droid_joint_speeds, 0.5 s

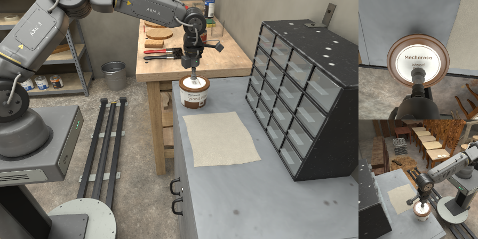R joints -44 49 -47 74 36 70 156, 616 171 1009, 3 1 -100, 35 -94 0, 40. Torso joints 501. Base. Camera 486 -550 1420, 8 76 -64, 99 -11 -1

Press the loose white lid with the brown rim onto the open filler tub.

[-0.39, -0.58, -0.14, 0.83, 0.01, -0.81, -0.19, 0.00, 0.001, 0.000, 0.000, 0.000]
